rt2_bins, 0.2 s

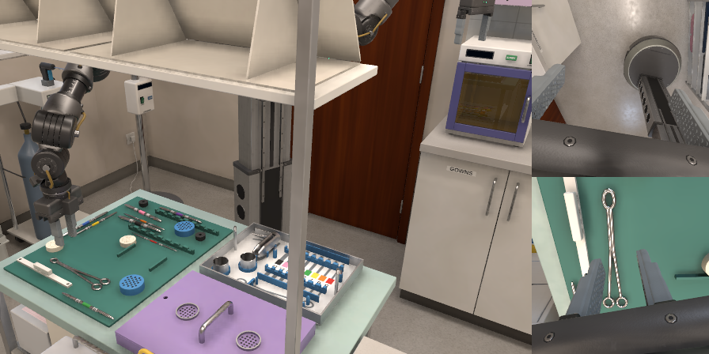R 187 -796 97, 0 0 -100, -58 81 0, 35. L 399 411 511, 0 0 -100, 0 -100 0, 110. Base. Camera 1314 -957 760, -75 50 -43, 55 83 1

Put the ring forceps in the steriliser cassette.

0 124 119 128 128 128 105 175 128 128 128 128 128 128 0 128 128 128
